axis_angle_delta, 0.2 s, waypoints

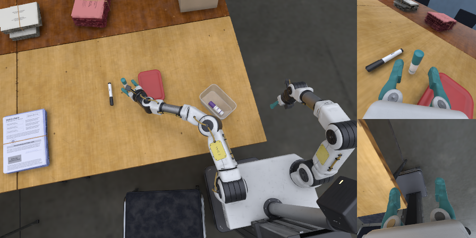R 410 -190 85, 0 0 -100, 0 -100 0, 72. L 657 555 93, 78 50 -38, 53 -85 0, 52. Camera 93 380 1264, 28 -4 -96, -19 -98 -2

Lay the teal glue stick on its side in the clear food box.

right position: 0.0 0.0 0.0
left position: 2.6 1.6 -1.4; rotation: 0.04 -0.99 -0.16 0.2
